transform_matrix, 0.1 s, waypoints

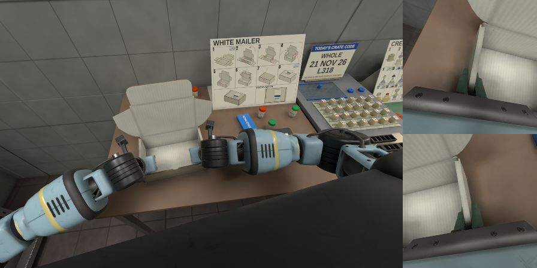R 477 -114 828, 55 -2 -83, -3 -100 1, 9. L 481 106 830, 55 -2 -84, -3 -100 0, 10. Base. Head -15 52. Camera 152 -19 1368, 60 -16 -79, -26 -97 0
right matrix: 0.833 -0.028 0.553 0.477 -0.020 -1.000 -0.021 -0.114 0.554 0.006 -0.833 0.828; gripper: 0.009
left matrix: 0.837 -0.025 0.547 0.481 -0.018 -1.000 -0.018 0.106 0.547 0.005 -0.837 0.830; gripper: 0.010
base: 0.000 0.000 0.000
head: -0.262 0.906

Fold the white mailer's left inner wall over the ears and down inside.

right matrix: 0.834 -0.031 0.551 0.477 -0.027 -1.000 -0.015 -0.114 0.552 -0.002 -0.834 0.825; gripper: 0.000
left matrix: 0.840 -0.021 0.542 0.480 -0.012 -1.000 -0.020 0.106 0.542 0.010 -0.840 0.817; gripper: 0.007
base: -0.001 0.000 0.000
head: -0.255 0.894
